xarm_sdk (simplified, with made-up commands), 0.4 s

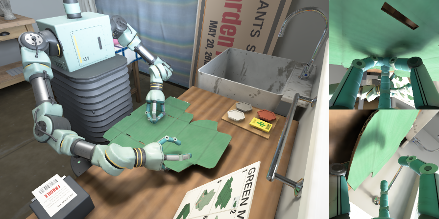R 707 -110 832, 46 82 -34, 6 35 93, 67, tips 0 -42 147, 35 20 146, -36 21 147. L 475 13 782, 34 -55 -76, 50 79 -35, 0, tips 0 6 138, 2 -4 141, -7 -1 143. Base. Camera 931 -494 1362, -49 63 -60, 79 61 0
right.set_servo_cartesian([707.3, -110.1, 831.6, 109.9, 6.8, 153.0])
right.set_gripper_position(400)
right.move_thumb(0.0, -42.5, 146.9)
right.move_index(35.4, 20.3, 146.5)
right.move_middle(-35.6, 20.5, 146.7)
left.set_servo_cartesian([474.7, 12.8, 781.9, -155.1, 33.0, 162.2])
left.set_gripper_position(0)
left.move_thumb(0.0, 5.6, 138.1)
left.move_index(2.1, -4.1, 141.5)
left.move_middle(-7.0, -0.6, 142.9)
base.move(0.0, 0.0, 0.0)

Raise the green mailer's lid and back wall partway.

right.set_servo_cartesian([708.2, -110.4, 831.3, 109.9, 6.8, 153.0])
right.set_gripper_position(393)
right.move_thumb(0.0, -40.3, 145.9)
right.move_index(35.9, 20.4, 146.5)
right.move_middle(-36.2, 20.4, 146.8)
left.set_servo_cartesian([467.4, 7.9, 793.8, -155.1, 32.1, 163.2])
left.move_thumb(0.0, 17.1, 146.7)
left.move_index(11.6, -6.6, 146.7)
left.move_middle(-11.9, -6.5, 146.9)
base.move(0.0, 0.1, 0.0)
